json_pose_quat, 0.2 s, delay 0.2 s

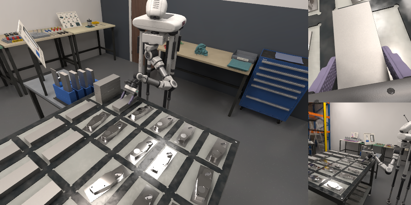R 763 -21 35, 68 -19 -71, -26 -96 1, 75. Base. Camera 1751 502 820, -78 -23 -58, -32 94 6
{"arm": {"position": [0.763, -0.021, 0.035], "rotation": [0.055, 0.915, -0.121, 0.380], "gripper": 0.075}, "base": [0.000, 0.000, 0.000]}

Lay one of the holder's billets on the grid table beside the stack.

{"arm": {"position": [0.760, -0.019, 0.024], "rotation": [0.052, 0.915, -0.121, 0.381], "gripper": 0.065}}
